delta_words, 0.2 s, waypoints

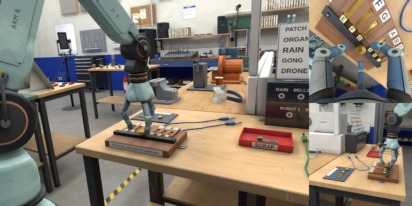R -57 262 717, 1 100 1, 99 0 -13, 59, tips 0 -39 146, 33 17 147, -31 20 147. Base. Camera 332, -2 25 97, 100 6 0

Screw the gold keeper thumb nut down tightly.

R up 28 near 1 tipaway 3 tipright 3 open 10t500496500i504504500m494501500 B500500500
